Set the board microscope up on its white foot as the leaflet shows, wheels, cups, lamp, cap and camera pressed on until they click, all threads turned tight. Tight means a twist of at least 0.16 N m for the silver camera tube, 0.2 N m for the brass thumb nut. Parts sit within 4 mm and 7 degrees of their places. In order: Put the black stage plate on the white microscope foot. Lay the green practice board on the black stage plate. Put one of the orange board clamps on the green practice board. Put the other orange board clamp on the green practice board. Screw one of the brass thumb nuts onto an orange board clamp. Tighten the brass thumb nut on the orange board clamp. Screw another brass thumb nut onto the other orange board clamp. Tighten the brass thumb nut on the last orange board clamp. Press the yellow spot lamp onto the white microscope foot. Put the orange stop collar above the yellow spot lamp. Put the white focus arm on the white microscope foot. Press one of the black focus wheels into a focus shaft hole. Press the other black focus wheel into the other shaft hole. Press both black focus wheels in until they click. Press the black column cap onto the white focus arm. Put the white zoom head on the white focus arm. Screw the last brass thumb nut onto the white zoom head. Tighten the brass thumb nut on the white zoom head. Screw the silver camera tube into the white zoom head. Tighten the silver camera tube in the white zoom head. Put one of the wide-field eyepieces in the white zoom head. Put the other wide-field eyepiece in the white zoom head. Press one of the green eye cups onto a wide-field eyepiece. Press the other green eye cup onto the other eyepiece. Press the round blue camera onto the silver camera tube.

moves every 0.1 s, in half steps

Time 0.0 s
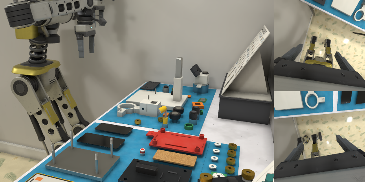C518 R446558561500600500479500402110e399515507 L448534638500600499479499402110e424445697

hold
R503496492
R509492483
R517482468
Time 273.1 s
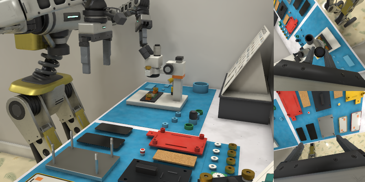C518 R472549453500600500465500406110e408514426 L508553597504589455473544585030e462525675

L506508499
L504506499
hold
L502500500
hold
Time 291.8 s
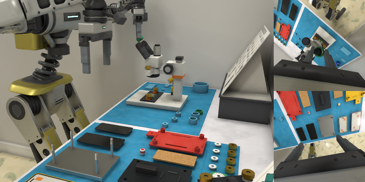C518 R472549453500600500465500406110e408513426 L502546600505595469494531595032e465520674

L504508499
hold
hold
L502500500
L504500499
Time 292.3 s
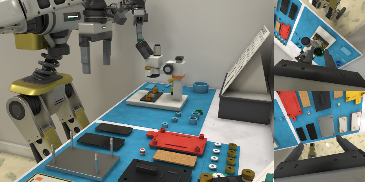C518 R472549453500600500465500406110e408513426 L503547599506595469494531595032e465520674

L505502497
L507506497
L507508497
L507508497
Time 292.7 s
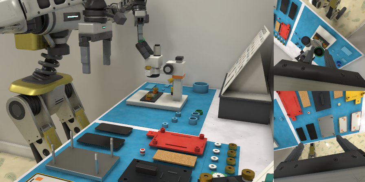C518 R472549453500600500465500406110e408513426 L504548599506595469494532595032e466520674

L506508499
L506508499
L509512497
L510514498
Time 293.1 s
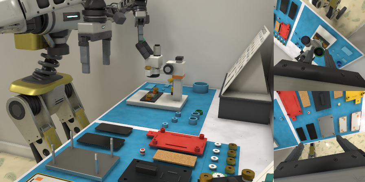C518 R471549453501600500465500406110e408513426 L505549599505595469494532595032e466519674

L513518496
L517522494
L517522494
hold
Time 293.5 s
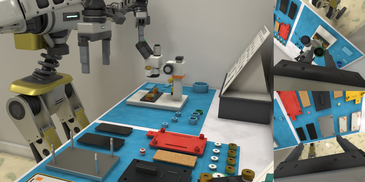C518 R471549453501600500465500406110e408513426 L505549598505595469494532595032e467519674

hold
L515518496
L517520494
L517522494
L517522494
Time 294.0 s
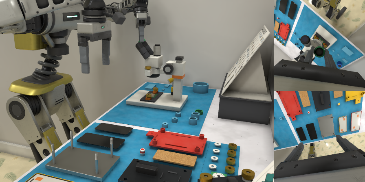C518 R471549453501600500465500406110e408513426 L506550598505595469494531595033e467519674

hold
L515518496
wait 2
L517522494
L521526493
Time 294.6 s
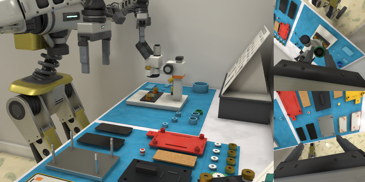C518 R471549453501600500465500406110e408513426 L506551598505595469494531595033e467519674

L521528493
L521526493
hold
hold
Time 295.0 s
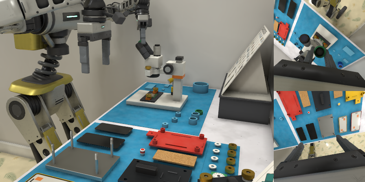C518 R471549453501600500465500406110e408513426 L507552598505595469494531595032e468518673

L515518496500498498490
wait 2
L517520494
L519522495
L521524493
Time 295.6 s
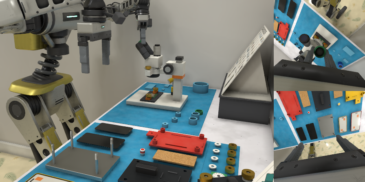C518 R471549453501600500465500406110e408513426 L507552598504595469494531595032e468518673

L521526493
hold
hold
L517518496
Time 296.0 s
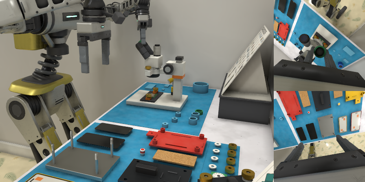C518 R471549453501600500465500406110e408513426 L508553598504595469495531595032e468518673

L510512498
L506506499
L502502500500498498510
L502500500
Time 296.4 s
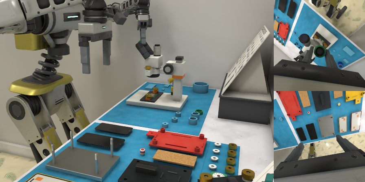C518 R472549453500600500464500407110e408514426 L508553598505595469494532595042e468519673

hold
hold
L500496502
L499478508
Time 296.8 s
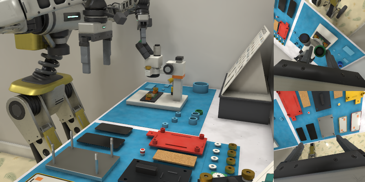C518 R472549453500600500465500407110e408513426 L508552598505595469494531595042e468519674

L498458512
L502446510
L510448503
L532466476500498498500
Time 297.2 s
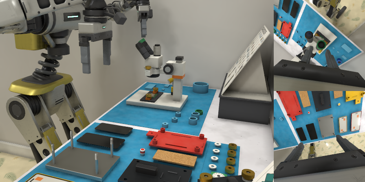C518 R472549453500600500465500406110e408513426 L509541599506595469494532595042e469517673

L555486446503496496500e562446465
L575506418507492491500e578426449
L587516406510488485500
L590526400511484481500
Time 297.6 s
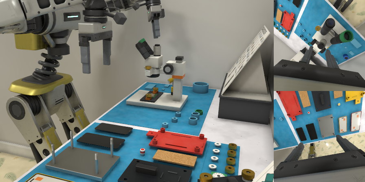C518 R472549453500600500465500406110e408513426 L525542582515596475490526596042e485503662

L592530399513482480500
L592532401513482480500e580452385
L590536400515482480500e571462375
L585546406515482480500e562478368
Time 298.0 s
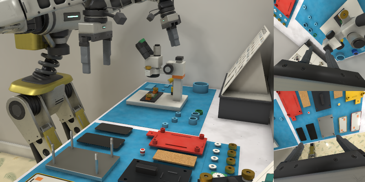C518 R472549453500600500465500406110e408513426 L542548564528595487481519596042e502492639

L580560411515482480500e552498366
L570584426517482480500e543518373
L557604442517482482500e534536382
L542620460517482482500
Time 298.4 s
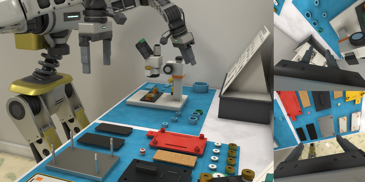C518 R472549453500600500465500406110e408513426 L557564548541591503470510595042e512495612

L530630474519482483500
L522634485517484484500
L520634491514486488500
L517630496509492493500
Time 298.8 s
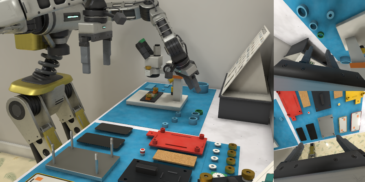C518 R472549453500600500465500406110e408514426 L563595544549585521459501591042e514511593

L514618500505496497500
L515590506502498498500
L515558508
L509528505
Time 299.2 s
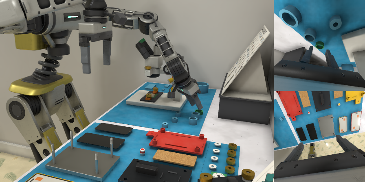C518 R472549453500600500465500406110e408514426 L566611544549584523458500591042e513526586

hold
hold
hold
hold
Le499488492
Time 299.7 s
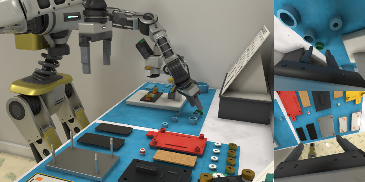C518 R472549453500600500465500406110e408514426 L566612545549584523458500591042e513527586

Le498480486
Le497478479
hold
hold
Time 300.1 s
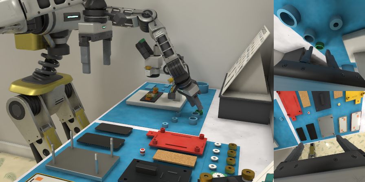C518 R472549453500600500465500406110e408513426 L567612545549584523458500591042e512523583

hold
hold
L506510503
L511520506
L513526506
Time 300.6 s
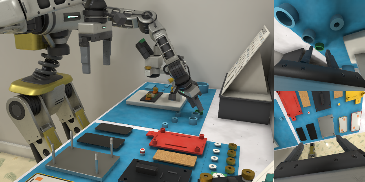C518 R472549453500600500465500406110e408514426 L568614545549584523458500591042e512525583

L513524506500500498500e496528501
L509518505e497526506
L507512505500500500483e499522506
L504504501e499512506
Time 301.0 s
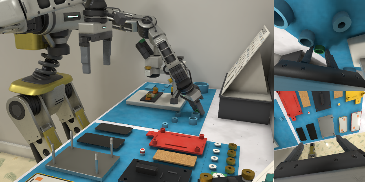C518 R472549453500600500465500406110e408513426 L570618546550584523458500591039e511530583

L502500500e501508506
hold
hold
L500500500500500500504
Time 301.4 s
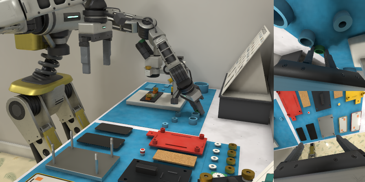C518 R472549453500600500465500406110e408514426 L570618546550584523458500591032e511531584

hold
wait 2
L498482500
L498458502500498500500e509480524
L495428505500490502500
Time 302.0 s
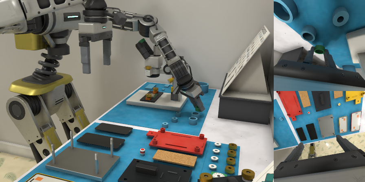C518 R472549453500600500465500406110e408513426 L570612547549584523457500590032e512529586

L487410508497478506500
L478396513492460511500
L469392520490442515500
L458394522487430516500e502444514
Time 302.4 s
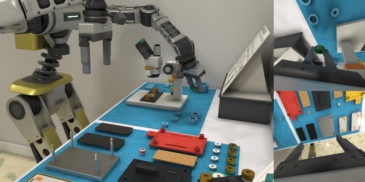C518 R472549453500600500465500406110e408513426 L564590550533589531430501572032e514518592

L450402523486428514500
L450418525486434512500
L456438524486446510500
L467460517491460507500e498472530
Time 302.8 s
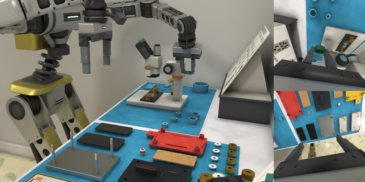C518 R472549453500600500465500406110e408514426 L555574554512594532406500535032e515509598

L476476511493474503500e497474520
L487488506498488502500e498488512
Le499498504
hold
